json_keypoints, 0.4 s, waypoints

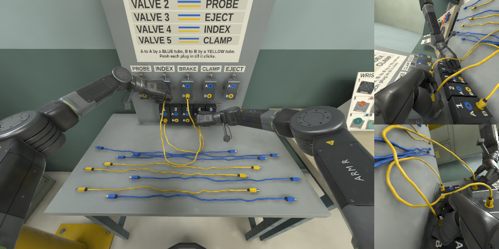R 686 -62 55, 61 22 -76, -9 97 20, 0, tips 19 34 106, 19 54 108, 7 44 73, -10 40 65, -22 39 59. L 693 106 211, 56 -24 -79, 13 97 -20, 0, tips 20 -35 105, 20 -55 108, 6 -43 73, -10 -40 65, -21 -39 59. Base. Head 0 38. Camera 110 0 562, 75 0 -66, 0 -100 0
{"right": {"points": [612.8, -88.5, 146.5, 686.9, -71.9, 53.1, 685.0, -52.3, 57.2], "thumb": [19.2, 34.0, 105.6], "index": [19.0, 54.2, 107.7], "middle": [6.6, 44.0, 73.3], "ring": [-9.8, 40.5, 65.2], "little": [-21.6, 38.7, 58.9]}, "left": {"points": [625.4, 135.2, 305.9, 694.2, 116.1, 209.0, 691.6, 96.7, 213.1], "thumb": [19.7, -35.3, 105.5], "index": [20.0, -55.1, 107.6], "middle": [5.8, -43.2, 73.1], "ring": [-10.2, -40.2, 65.2], "little": [-21.3, -38.7, 58.9]}, "base": [0.0, 0.0, 0.000], "head": [0.001, 0.656]}

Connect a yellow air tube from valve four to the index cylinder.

{"right": {"points": [631.3, -92.0, 148.8, 705.9, -76.3, 55.6, 704.2, -56.7, 59.7], "thumb": [20.7, 56.9, 91.7], "index": [24.0, 34.9, 92.7], "middle": [6.6, 44.0, 69.2], "ring": [-9.7, 40.5, 61.0], "little": [-20.4, 39.9, 55.5]}, "left": {"points": [640.8, 137.4, 304.4, 710.0, 118.9, 207.6, 707.6, 99.5, 211.6], "thumb": [20.2, -56.9, 92.4], "index": [23.5, -35.0, 92.6], "middle": [6.6, -43.2, 67.8], "ring": [-10.2, -40.2, 60.9], "little": [-20.1, -39.3, 54.7]}, "base": [0.4, -0.6, 0.000]}
